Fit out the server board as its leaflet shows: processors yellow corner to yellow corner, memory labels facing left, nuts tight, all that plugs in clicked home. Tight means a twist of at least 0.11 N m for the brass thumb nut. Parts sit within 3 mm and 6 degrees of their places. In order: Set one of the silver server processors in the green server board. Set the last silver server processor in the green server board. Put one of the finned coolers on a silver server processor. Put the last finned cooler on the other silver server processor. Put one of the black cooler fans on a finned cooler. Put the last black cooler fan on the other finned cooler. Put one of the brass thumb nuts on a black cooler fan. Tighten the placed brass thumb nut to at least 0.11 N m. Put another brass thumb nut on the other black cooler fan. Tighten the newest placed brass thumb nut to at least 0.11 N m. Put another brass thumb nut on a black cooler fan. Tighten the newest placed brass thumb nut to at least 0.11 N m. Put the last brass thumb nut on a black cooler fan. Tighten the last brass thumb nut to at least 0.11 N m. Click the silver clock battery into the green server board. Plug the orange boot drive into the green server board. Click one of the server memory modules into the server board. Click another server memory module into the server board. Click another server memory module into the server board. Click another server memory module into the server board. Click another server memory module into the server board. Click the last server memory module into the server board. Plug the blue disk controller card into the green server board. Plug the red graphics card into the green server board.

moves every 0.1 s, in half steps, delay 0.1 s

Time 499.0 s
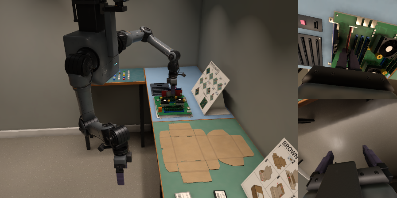C527 R466702465500600500496500400094e417679534 L541707692500600500506500400018e488599726

hold
hold
hold
L500482500
L500460500500500500503
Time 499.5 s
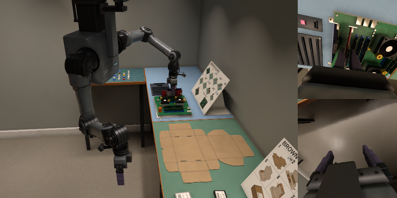C527 R466702465500600500496500400094e417679534 L541707692500600500506500400019e488599725

L497444502
L489436502501500502517
L474430499
L461428497500500500534
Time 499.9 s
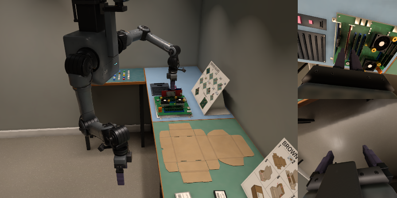C527 R466702465500600500496500400094e417679534 L540696692500600500506500400019e484597728

L450432497
L447440496500500500513
L459454496
L473470497
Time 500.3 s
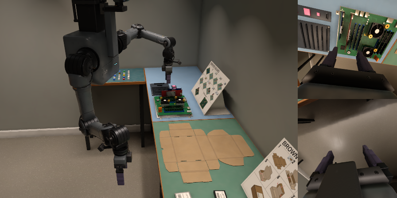C527 R466702465500600500496500400094e417679534 L530680692501600500506500400060e473595732

Re500502500 L487484498e492490502
hold
L498500501499500503500
hold
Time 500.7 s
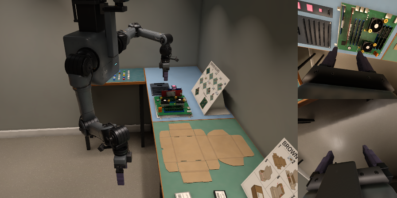C527 R466702465500600500496500400094e417679534 L526676692500600501507501400060e469593733

hold
hold
hold
hold
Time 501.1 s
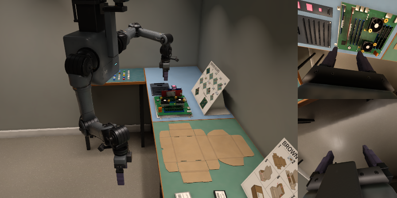C527 R466702465500600500496500400094e417679534 L526676692499600500507500400060e470593733

hold
hold
hold
hold
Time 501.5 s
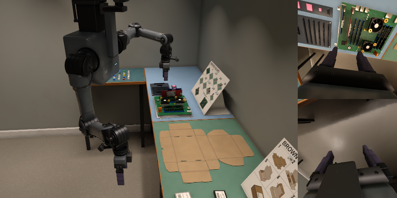C527 R466702465500600500496500400094e417679534 L526676692499600500507500400060e470593733

done
